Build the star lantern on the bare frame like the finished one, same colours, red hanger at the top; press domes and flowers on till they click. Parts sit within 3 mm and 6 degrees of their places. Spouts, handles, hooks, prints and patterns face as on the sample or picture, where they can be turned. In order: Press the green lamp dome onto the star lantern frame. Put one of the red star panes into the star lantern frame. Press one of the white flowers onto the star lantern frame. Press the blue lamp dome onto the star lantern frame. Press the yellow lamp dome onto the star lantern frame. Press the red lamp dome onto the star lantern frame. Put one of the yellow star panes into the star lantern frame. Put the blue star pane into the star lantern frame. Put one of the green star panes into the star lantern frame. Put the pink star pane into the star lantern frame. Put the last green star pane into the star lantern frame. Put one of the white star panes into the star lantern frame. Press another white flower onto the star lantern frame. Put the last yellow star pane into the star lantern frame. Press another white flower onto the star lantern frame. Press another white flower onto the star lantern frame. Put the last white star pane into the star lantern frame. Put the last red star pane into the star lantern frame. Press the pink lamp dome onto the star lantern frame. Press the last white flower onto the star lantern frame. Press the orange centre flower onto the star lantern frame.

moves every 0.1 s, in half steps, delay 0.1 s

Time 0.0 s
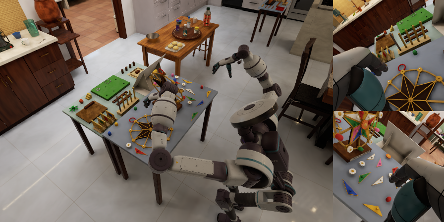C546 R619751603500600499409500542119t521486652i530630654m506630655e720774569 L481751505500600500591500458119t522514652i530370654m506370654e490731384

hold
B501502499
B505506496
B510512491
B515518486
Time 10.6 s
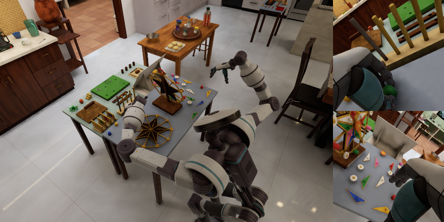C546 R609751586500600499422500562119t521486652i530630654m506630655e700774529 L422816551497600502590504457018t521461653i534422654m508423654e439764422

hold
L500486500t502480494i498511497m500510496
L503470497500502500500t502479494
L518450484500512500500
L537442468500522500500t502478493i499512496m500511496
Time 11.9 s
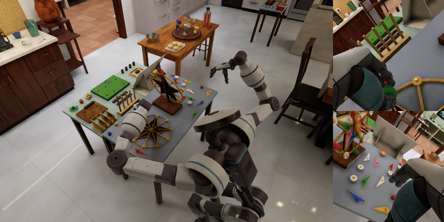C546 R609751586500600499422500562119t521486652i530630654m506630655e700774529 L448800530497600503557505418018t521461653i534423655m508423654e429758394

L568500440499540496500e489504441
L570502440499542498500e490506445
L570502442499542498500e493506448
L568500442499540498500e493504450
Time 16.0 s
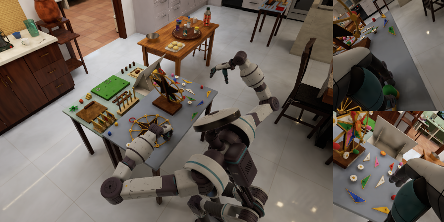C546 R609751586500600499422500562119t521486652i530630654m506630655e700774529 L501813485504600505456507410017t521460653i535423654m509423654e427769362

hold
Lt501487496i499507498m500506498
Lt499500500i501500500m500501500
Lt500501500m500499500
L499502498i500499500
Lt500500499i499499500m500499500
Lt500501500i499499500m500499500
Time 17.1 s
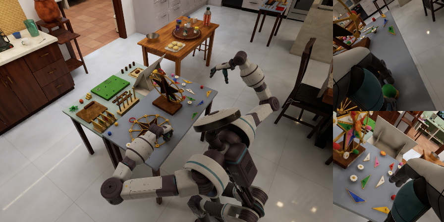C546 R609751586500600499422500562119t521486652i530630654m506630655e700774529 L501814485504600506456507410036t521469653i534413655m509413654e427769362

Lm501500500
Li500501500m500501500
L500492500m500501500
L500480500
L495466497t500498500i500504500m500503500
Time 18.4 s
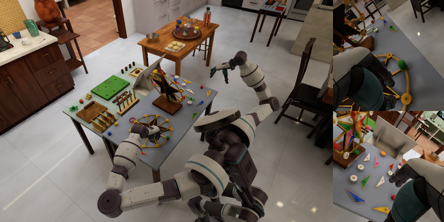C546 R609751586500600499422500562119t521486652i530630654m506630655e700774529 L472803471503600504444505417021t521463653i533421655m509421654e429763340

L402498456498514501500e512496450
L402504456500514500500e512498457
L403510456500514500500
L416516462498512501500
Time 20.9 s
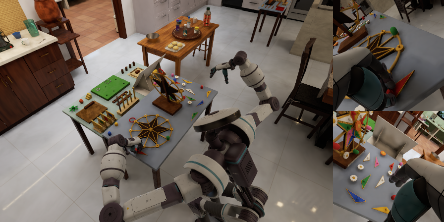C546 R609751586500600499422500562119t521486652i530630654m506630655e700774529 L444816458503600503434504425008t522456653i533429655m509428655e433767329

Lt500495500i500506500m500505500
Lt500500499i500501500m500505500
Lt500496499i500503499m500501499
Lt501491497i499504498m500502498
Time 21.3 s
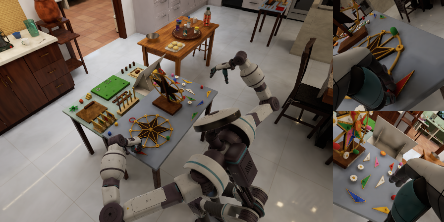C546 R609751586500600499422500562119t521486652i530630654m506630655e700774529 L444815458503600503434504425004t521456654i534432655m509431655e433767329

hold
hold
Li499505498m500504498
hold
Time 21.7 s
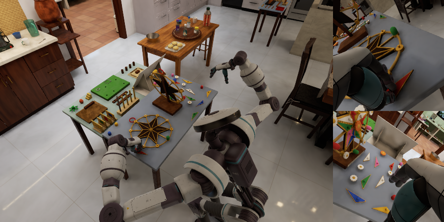C546 R609751586500600499422500562119t521486652i530630654m506630655e700774529 L444816458503600503434504425002t522453653i534433655m509430654e433767329

hold
L500486500
L501470504500498500500
L506450515500488500500
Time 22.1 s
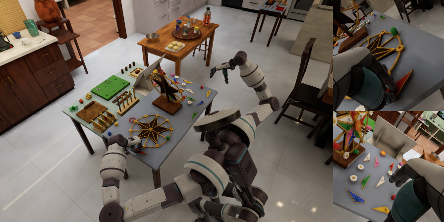C546 R609751586500600499422500562119t521486652i530630654m506630655e700774529 L444813458503600503434504425001t522453653i534433655m509430654e433767329

L515442529500476500500
L520450540501468502500e493474512
L524466545499464502500e492476517
L524478545498462501500t501492498i499504499e492482517
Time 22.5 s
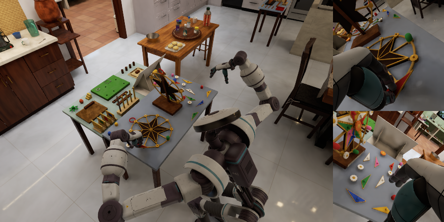C546 R609751586500600499422500562119t521486652i530630654m506630655e700773529 L447803466501600503450503413001t522453653i534433654m509430654e432762332

L524484547500460500500t501490497m499505498e492486523
L524490547500460500500i499505498e491486526
L524488547501460502500t501490497
L524492545499460502500
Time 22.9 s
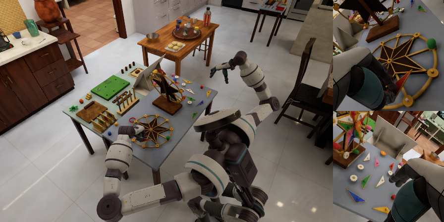C546 R609751586500600499422500562119t521486652i530630654m506630655e700773529 L452800475501600502477502403000t522453653i534434654m509431654e430759338

L526492545498460501500t501490497m500505498
L524496545498462501500
L524496545498462501500
L526498545498460501500
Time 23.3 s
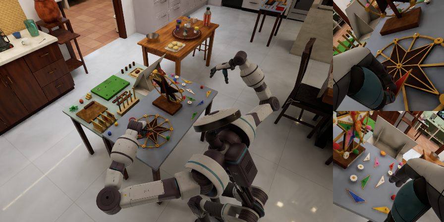C546 R609751586500600499422500562119t521486652i530630654m506630655e700773529 L457799484501600500504500400000t522453653i534434654m509431654e427757348

L526498545498460501500
L524500545499460502500e492490571
L524500545499462502500e495488574
L526500545500462500500e498492578
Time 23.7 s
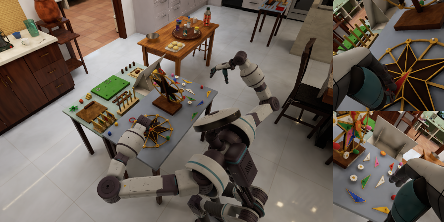C546 R609751586500600499422500562119t521486652i530630654m506630655e700774529 L462799494500600499532499405000t522453653i534434654m509431654e426756362

L526502545500460500500e498496578
L526504545501460502500e502498585
L524502545501462502500e507496586
L524502545501462502500e508496585
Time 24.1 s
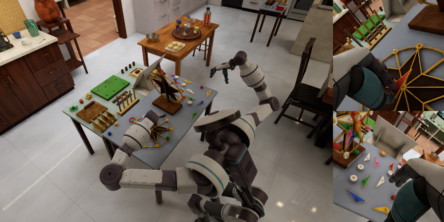C546 R609751587500600499422500562119t521486652i530630654m506630655e700773529 L467799503501600499557499418000t522453653i534434654m509431654e426755379

L525506543501460502500e512498588
L526506545503460503500e516500591
L526508545504462505500e520500590
L524514545502462506500e525504593
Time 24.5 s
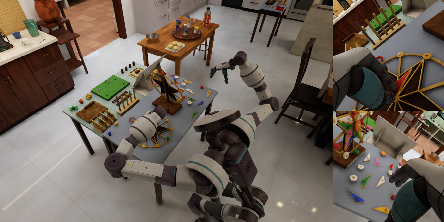C546 R609751586500600499422500562119t521486652i530630654m506630655e700773529 L471801512500600501577501437000t522453653i534434654m509431654e429755397

L525520541501462504500e529508590
L521528536501468504500
L514534527501478504500
L508536514501488502500
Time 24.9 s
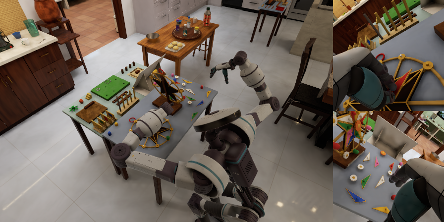C546 R609751587500600499422500562119t521486652i530630654m506630655e700773529 L476806520497600502589503456000t522453653i534434654m509431654e434758412

L501532504t500492498i499503499
L499520498t500493498m500504498
hold
hold
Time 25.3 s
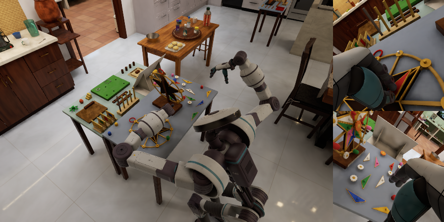C546 R609751586500600499422500562119t521486652i530630654m506630655e700773529 L476810520497600502590504457000t522453653i534434654m509430654e435761413

hold
L501500502496502501500
L502500501492508502500
L503502503490510503500
L502506501
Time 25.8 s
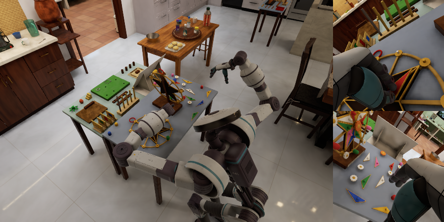C546 R609751586500600499422500562119t521486652i530630654m506630655e700773529 L476810520496600499589503454000t522453653i534434654m509430654e435760414

L501508504
L500506508
L501502512e503494510
L501502512
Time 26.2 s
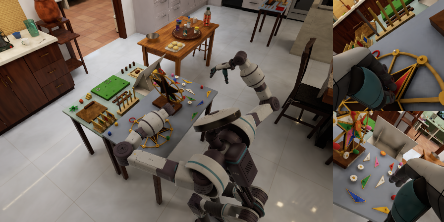C546 R609751586500600499422500562119t521486652i530630654m506630655e700773529 L476812521496600497588503453000t522453653i534434654m509430654e436760416

L501504504502500499500
L499506498506500498500
L498508492508500498500
L500508492508500498500
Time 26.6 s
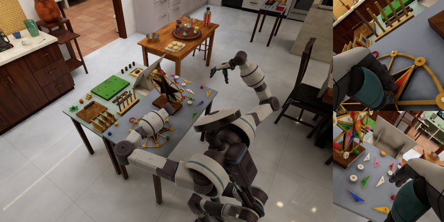C546 R609751587500600499422500562119t521486652i530630654m506630655e700774529 L476813522496600499588503453000t522453653i534434654m509430654e435761415

L500508492506500498500
hold
L500500500t500492498m499506498
L501500502498500501500t500492497
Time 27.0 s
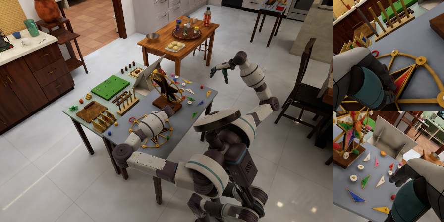C546 R609751586500600499422500562119t521486652i530630654m506630655e700774529 L476813521497600503588504453000t522452653i534433655m509430654e434762413

hold
Li499504499m500506497
hold
hold
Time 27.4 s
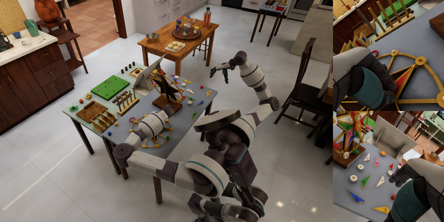C546 R609751586500600499422500562119t521486652i530630654m506630655e700774529 L476813521497600502588504453000t522453653i534434655m509431654e435762413

L500500500m500505498
L500500500498500501500t500496499i499501499m500502499
Lt500500499i500499500m499500500
Lt500501500m500499500
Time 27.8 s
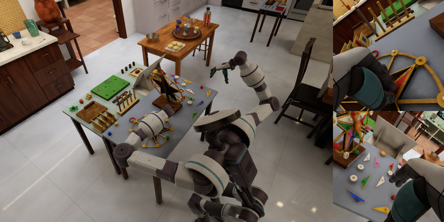C546 R609751586500600499422500562119t521486652i530630654m506630655e700774529 L476813521497600501588504453001t522453653i534433655m509430654e435762414

Li500499500
Lt500501500i500499500m500499500
Lt500502500i500498500m500498500
Lt500507500i500493500m500494500
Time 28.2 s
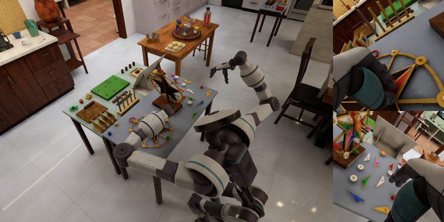C546 R609751586500600499422500562119t521486652i530630654m506630655e700774529 L476813521497600501588504453005t522455653i534431655m509429655e435762414

Li500490499m500493499
Li499492500m500495500
Li500497500m500499500
L498490501t500502501i500501501
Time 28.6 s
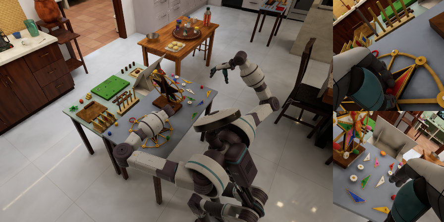C546 R609751586500600499422500562119t521486652i530630654m506630655e700774529 L476813521497600501588504453018t522461653i534422654m509422654e435762414

L496476501t500504500i500499500m500499500
L486460489500502500500t500506500i500495500m500495500
L473452472500504500500t500508500i500492500m500492500
L450460450500508500500t500510500i500490500m500490500e472474425
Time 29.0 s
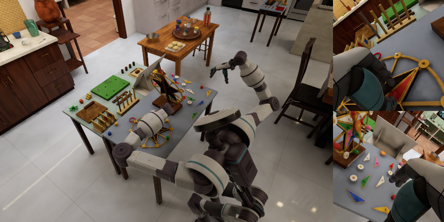C546 R609751587500600499422500562119t521486652i530630654m506630655e700774529 L474806519496600501588504452029t522467653i534418655m509418654e433759410

L432482431499510498500t500511500i500490500m500489500e467484395
L417494418499512498500t500509500i500491500m500491500e466494370
L414496415500514500500t500505500e472496364
L414492415500514500500e480494362
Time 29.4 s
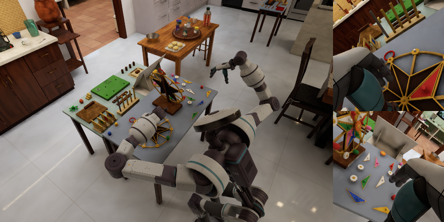C546 R609751586500600499422500562119t521486652i530630654m506630655e700774529 L458804504497600502583504445051t521478653i534406655m509406654e427756386

L417490416500512500500e487494364
L415492417500512500500e496496366
L415500417500512500500e504500365
L415504417500514500500e512500371
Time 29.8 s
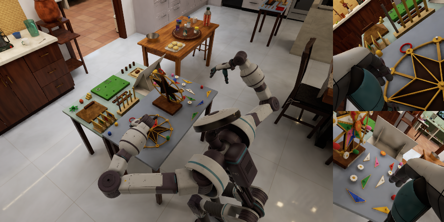C546 R609751587500600499422500562119t521486652i530630654m506630655e700774529 L441802486496600502578504437052t521478653i534406655m509406654e426755358

L419510417500512500500e518504376
L432516431500510500500e519506401
L450518450500508500500
L473518472
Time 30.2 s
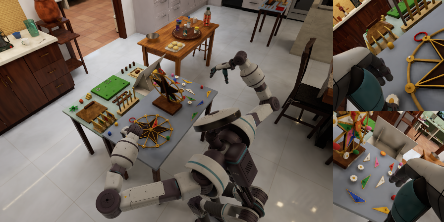C546 R609751586500600499422500562119t521486652i530630654m506630655e700774529 L427805472496600502572504431052t521478653i534406655m509406654e430757338

L489508491
hold
L500500500
hold
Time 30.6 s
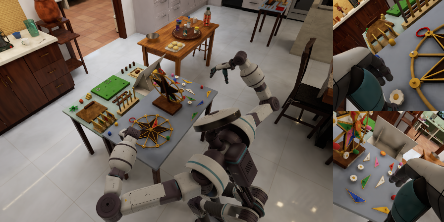C546 R609751587500600499422500562119t521486652i530630654m506630655e700774529 L426806471496600502572504431052t521478653i534406655m509406654e430757336

L500510500
L501526502
L501538502
L500538500
L500530500
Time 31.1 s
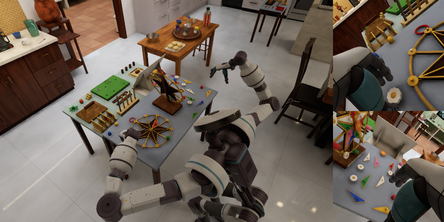C546 R609751586500600499422500562119t521486652i530630654m506630655e700774529 L426811471497600502572504431052t521478653i534406655m509406654e430760336

L500524500
L500514500
L500506500
hold
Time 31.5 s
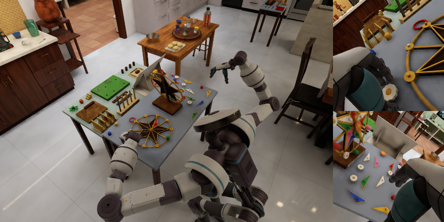C546 R609751586500600499422500562119t521486652i530630654m506630655e700774529 L426815471497600502572504431052t521478653i534406655m509406654e430761336

Lt500496500i500503500m500502500
Lt500494500i500505500m500504500
Li500505500m500504500
Lt500496500i500505500m500504500
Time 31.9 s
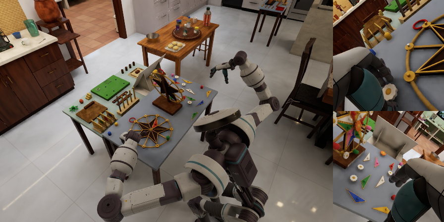C546 R609751586500600499422500562119t521486652i530630654m506630655e700774529 L426815471497600502572504431043t522473653i534410655m509409654e430761336

Lt500497500i500505500m500504500
Lt500497500i500505500m500504500
Lt500497500i500506500m500504500
Lt500497500i500506500m500504500
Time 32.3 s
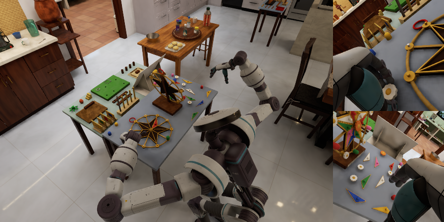C546 R609751586500600499422500562119t521486652i530630654m506630655e700774529 L426815471496600502572504431035t522470653i534416655m509414654e430761336

Lt500501500i500501500m500504500
Lm500504500
Lm500504500
Lt500491499i499506499m500502499
